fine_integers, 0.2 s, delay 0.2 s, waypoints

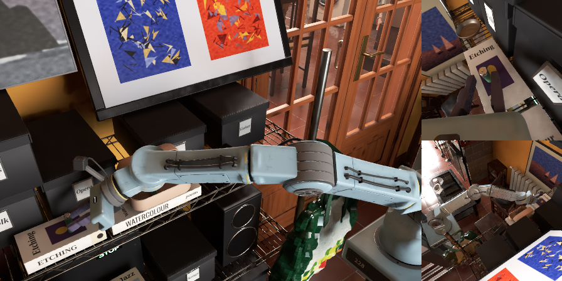R 814 -375 71, 83 -29 -47, -34 -94 -1, 28. Base. Camera 910 285 673, -47 -68 -56, -82 57 0
81436,-37496,7103,25162,-4409,15175,2847,0,0,0

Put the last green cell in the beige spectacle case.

82016,-37531,6700,25123,-4369,15111,2848,-26,-3,0
